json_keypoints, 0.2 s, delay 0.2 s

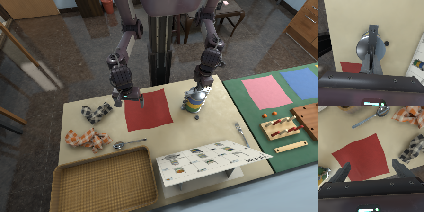R 355 -266 203, 0 0 -100, -32 -95 0, 110. L 334 107 196, 0 0 -100, 100 1 0, 7. Base. Camera 762 -223 844, -49 13 -86, 24 97 1
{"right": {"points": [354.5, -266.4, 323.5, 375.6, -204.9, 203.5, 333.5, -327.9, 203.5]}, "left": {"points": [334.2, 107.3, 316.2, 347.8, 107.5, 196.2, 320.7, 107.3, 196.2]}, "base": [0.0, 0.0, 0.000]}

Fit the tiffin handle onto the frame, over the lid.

{"right": {"points": [354.5, -266.3, 323.5, 375.6, -204.8, 203.5, 333.5, -327.8, 203.5]}, "left": {"points": [333.9, 107.2, 303.9, 343.9, 107.4, 183.9, 323.8, 107.3, 183.9]}}
